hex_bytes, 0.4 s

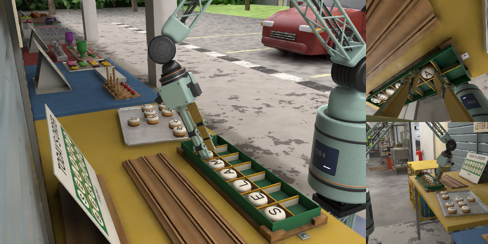R 68 481 1006, 40 91 -14, 33 0 95, 48. Camera 532, 0 36 93, 100 1 0

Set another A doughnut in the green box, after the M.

8097FE80D800800800B1E
